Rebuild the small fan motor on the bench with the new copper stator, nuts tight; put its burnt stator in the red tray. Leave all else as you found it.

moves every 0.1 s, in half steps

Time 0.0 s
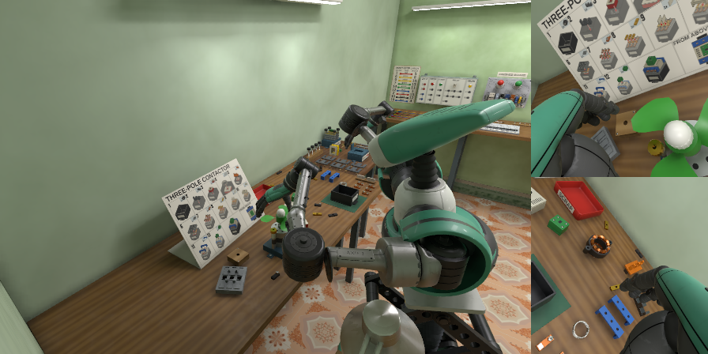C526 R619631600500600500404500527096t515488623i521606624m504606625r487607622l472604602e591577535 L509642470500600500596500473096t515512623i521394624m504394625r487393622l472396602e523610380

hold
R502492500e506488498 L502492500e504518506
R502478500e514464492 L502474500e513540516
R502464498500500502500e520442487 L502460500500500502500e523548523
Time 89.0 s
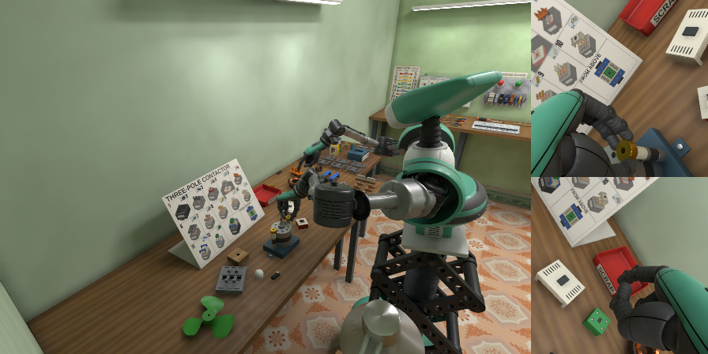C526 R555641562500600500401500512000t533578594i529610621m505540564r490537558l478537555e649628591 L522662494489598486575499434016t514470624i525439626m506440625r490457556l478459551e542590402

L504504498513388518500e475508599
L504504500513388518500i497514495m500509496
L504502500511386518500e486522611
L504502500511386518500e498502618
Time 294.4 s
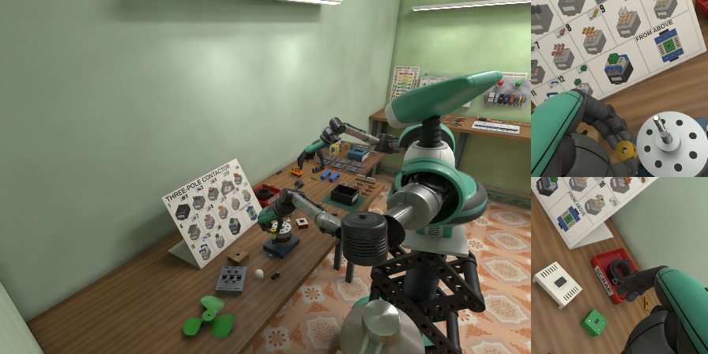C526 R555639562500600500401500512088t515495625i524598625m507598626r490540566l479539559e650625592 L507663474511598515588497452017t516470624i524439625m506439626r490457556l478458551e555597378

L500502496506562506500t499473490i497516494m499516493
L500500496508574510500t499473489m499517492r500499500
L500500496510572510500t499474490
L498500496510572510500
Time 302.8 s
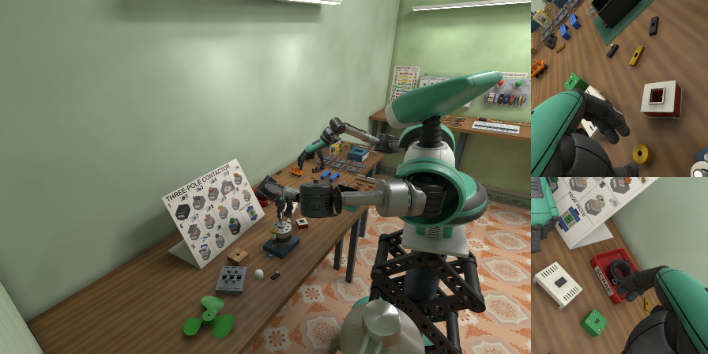C526 R555639562499600500401500512088t515495625i524598625m507598626r490540566l479539559e650625592 L519679516495600502436498423030t515476625i524431625m506431625r490460566l479461559e538602428

L502548502
L500538500
L500528500
L500516500
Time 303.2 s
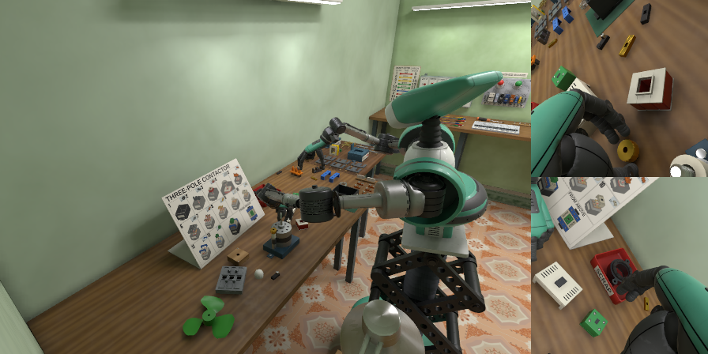C526 R555639562500600500401500512088t515495625i524598625m507598626r490540566l479539559e650625592 L519687516495600502436499423030t515476625i524431625m506431625r490460566l479461559e538607430

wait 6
L500498500
hold
hold
hold
Lt500494500i500504500m501505500
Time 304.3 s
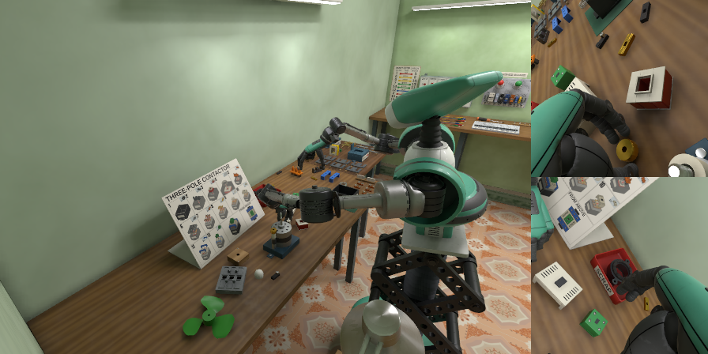C526 R555639562500600500401500512088t515495625i524598625m507598626r490540566l479539559e650625592 L519687516495600502436498423030t515476625i524431625m506431625r490460566l479461559e538608430

hold
Lt500494500i500504500m500505500
Lt500495500i500504500m500505500
Lt500500499i500504501m500501500
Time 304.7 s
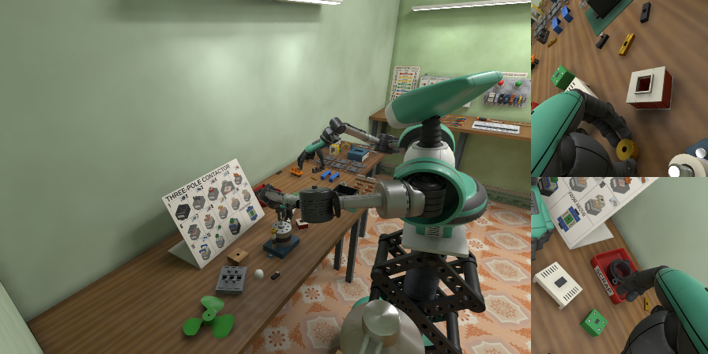C526 R555639562500600500401500512088t515495625i524598625m507598626r490540566l479539559e650625592 L519687516495600502436498423020t515471625i524435625m506436626r490460566l479461559e538608430

Lt500498499i499500500m500501499
Lt500493498i499501499m500503498
Lt501489498i499502499m500504499r500500497l500500498
Lt501492498i500502499l501500497
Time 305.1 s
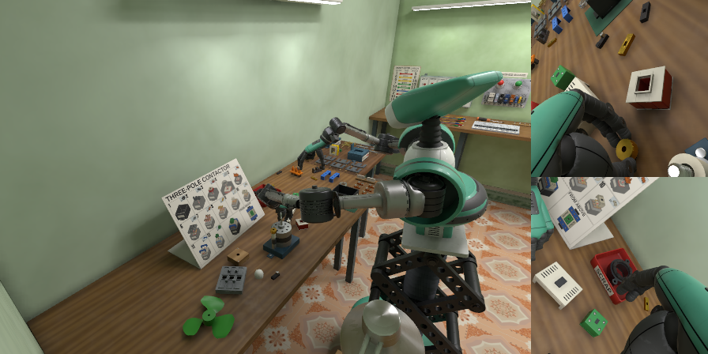C526 R555639562500600500401500512088t515495625i524598625m507598626r490540566l479539559e650625592 L519687516495600502436498423019t515470624i523436625m507436625r490460565l479461559e538608430

Li500503499r500500497
Lt500494499r500500497l501499497
Lr500500497
hold
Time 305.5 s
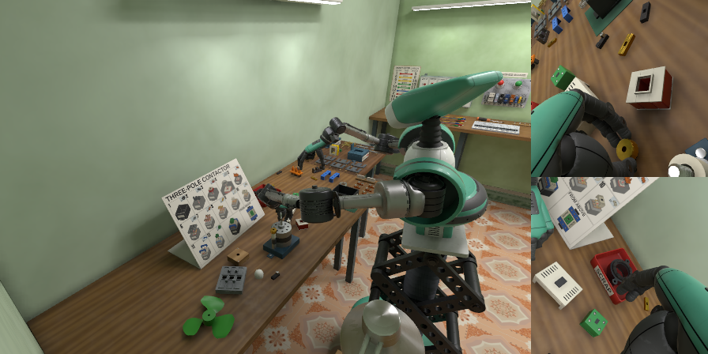C526 R555639562500600500401500512088t515495625i524598625m507598626r490540566l479539559e650625592 L519687516495600502436498423019t515470625i524436625m507436626r490460561l479460555e538608430

L502482498r500499498l500499499
L502452498e498468488
L500418498500496500500e497450480
L504394494500490500500e499438468
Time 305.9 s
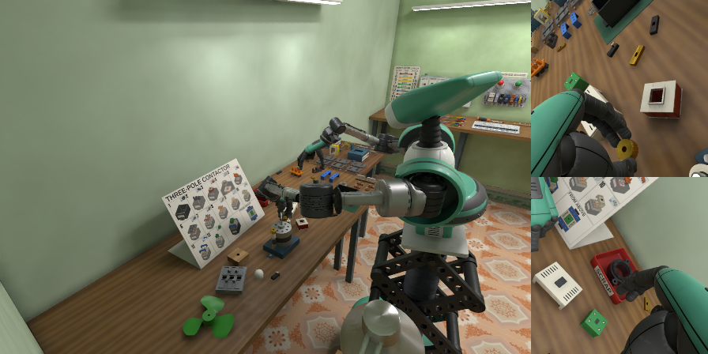C526 R555639562500600500401500512088t515495625i524598625m507598626r490540566l479539559e650625592 L519675516495600502438498422019t515470625i524436625m507436626r490459560l479459554e537602428

L505388478500468500500t500493498m499504498r499499499l500500499e504428438
L505396458498436498500t500492498m499505498r499499498e515416407
L506420446500416498500l500499499e525416399
L508452444500412498500t500491497i499504499r500499498l500499499e535416417
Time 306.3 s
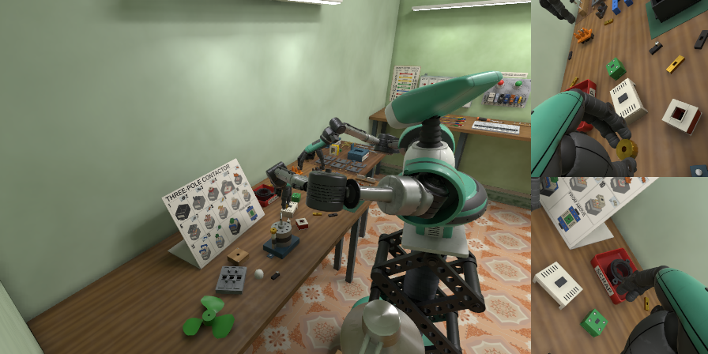C526 R555639562500600500401500512088t515495625i524598625m507598626r490540566l479539559e650625592 L520656507494600500479498402018t515469625i524436625m506437626r490458558l478459553e540586411

L510476450500416498500l500499498
L508490456500424498500r500499498
L507494460500432500500e535430483
L505498462500436500500e525460481
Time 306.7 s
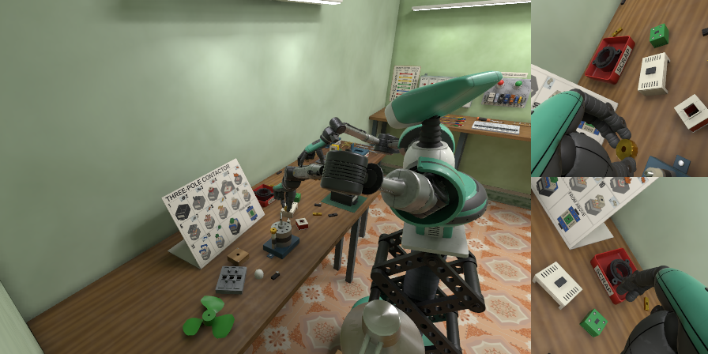C526 R555638562500600500401500512088t515495625i524598625m507598626r490540566l479539559e650625592 L522654498495600497530499405018t515469624i523436625m506437626r490457556l478458551e548570403

L505504464498440500500e509500474
L503510466498444500500e499526470
L499508478500462500500e497522480
Le498512494
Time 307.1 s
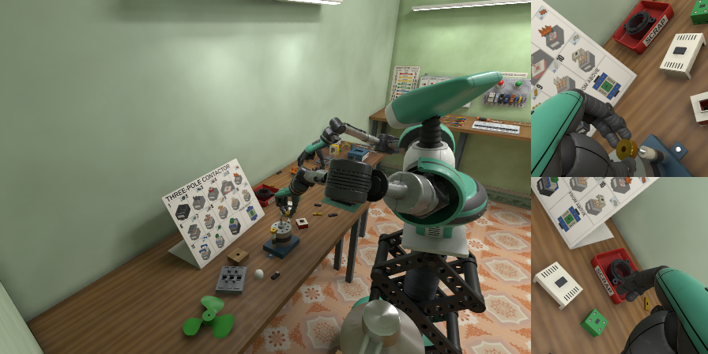C526 R555639562500600500401500512088t515495625i524598625m507598626r490540566l479539559e650625592 L522656492497600496559499420018t515469624i523436625m506437626r490457556l478458551e549572397

hold
hold
L502506506
L504514508e490514508
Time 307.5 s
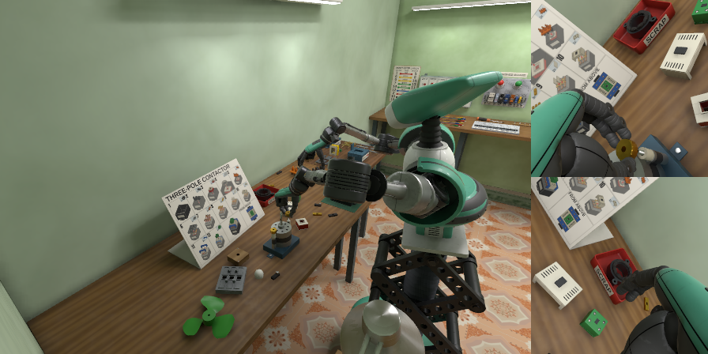C526 R555638562499600500401499512088t515495625i524598625m507598626r490540566l479539559e650625592 L523657493497600495559498419018t515469624i523436625m506437626r490457556l478458551e549573398

R500500500 L502516506500498502500e490520502
L500516502e492520498
L500516500500500500500e492524498
L500512500e494520496
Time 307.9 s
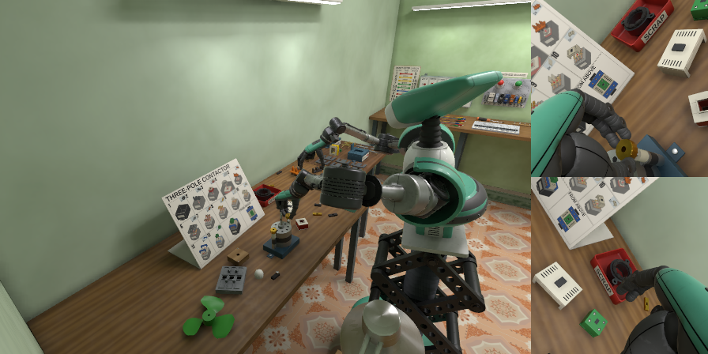C526 R555638562499600500401499512088t515495625i524598625m507598626r490540566l479539559e650625592 L523660494496600495560498420018t515469624i523436625m506437626r490457556l478458551e547577398

L500508500e496514498
Le498506502
hold
hold
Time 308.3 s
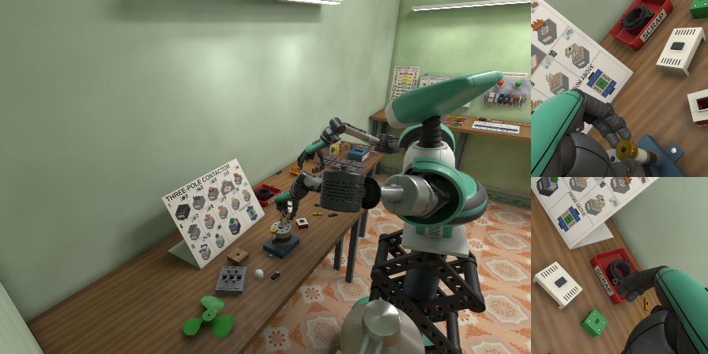C526 R555639562500600500401500512088t515495625i524598625m507598626r490540566l479539559e650625592 L523661494496600495560498420018t515469624i523437625m506437626r490457556l478458551e546579398

L500504500t501488497i500505499m500507497
L500508500t501486496i500506498m500508496e496516498
Lm500508497e498512494
Lt501485496i499504499
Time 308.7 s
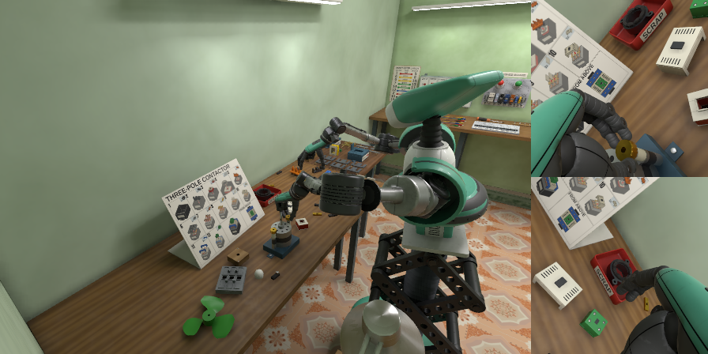C526 R555639562500600500401500512088t515495625i524598625m507598626r490540566l479539559e650625592 L523661494496600496560499420017t515470624i524438624m506438625r490457556l478458551e546580397

hold
hold
L502504500498526498500
L502504500498554496500
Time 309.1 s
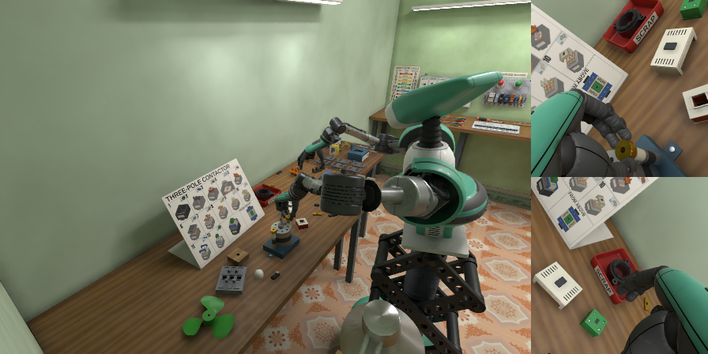C526 R555638562499600500401499512088t515495625i524598625m507598626r490540566l479539559e650625592 L523661494496600495555498416017t515469624i523438625m506437625r490457556l478458551e546580397

L500504500498568496500
L500502502498568498500e496536486
L502502502498570498500
L502502500498572496500
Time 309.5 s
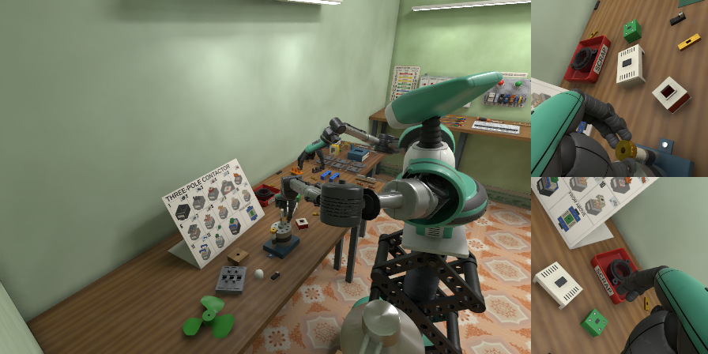C526 R555639562500600500401500512088t515495625i524598625m507598626r490540566l479539559e650625592 L523662494495600495510496401017t515470624i523438625m506438625r490457556l478458551e546586395

L500502502498582494500
L502502502496594494500
L502502502496602494500e474530563
L502502502496606494500
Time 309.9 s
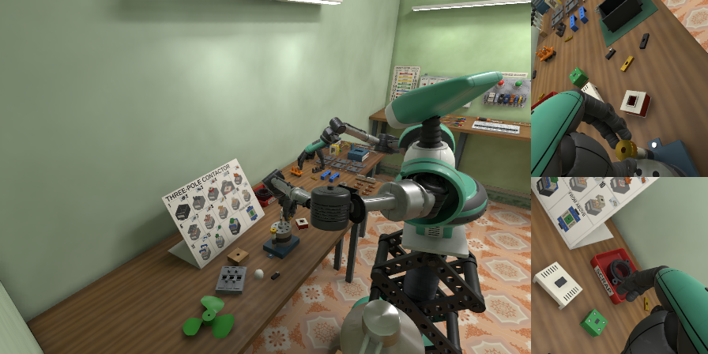C526 R555638562499600500401500512088t515495625i524598625m507598626r490540566l479539559e650625592 L522662493496600495449493414017t515470625i523438625m506438625r490457556l478458551e541593403

L502502502496608494500e477516593
L504502502496608494500
L504502502496606496500e489510598
L504502502496606496500
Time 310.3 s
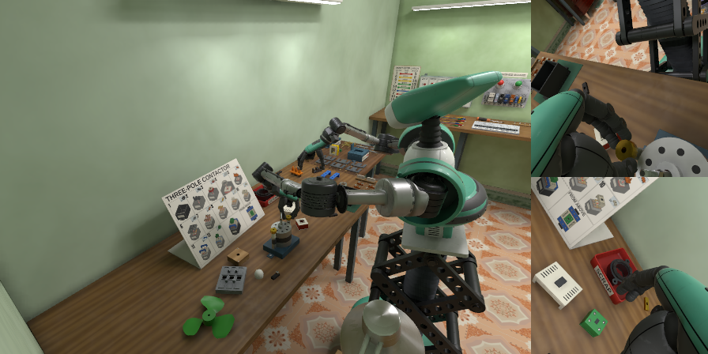C526 R555639562500600500401500512088t515495625i524598625m507598626r490540566l479539559e650625592 L522662494496600496404495472017t516470625i523438625m506438625r490457556l478458551e538596421

L504502500494608496500t499485495m500505498e503502596
L504502500494608494500
L502502502494606494500e513496576
L504502502494604496500
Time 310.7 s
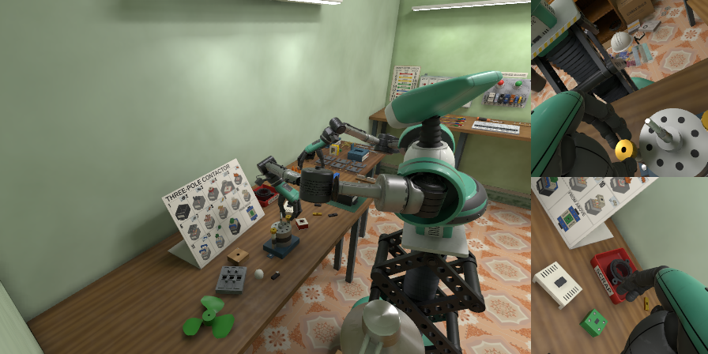C526 R555639562500600500401500512088t515495625i524598625m507598626r490540566l479539559e650625592 L522662494496600496415499553017t516469624i524437625m506438625r490457556l478458551e539596439

L504502500496574498500
hold
L502502500498508498500
hold
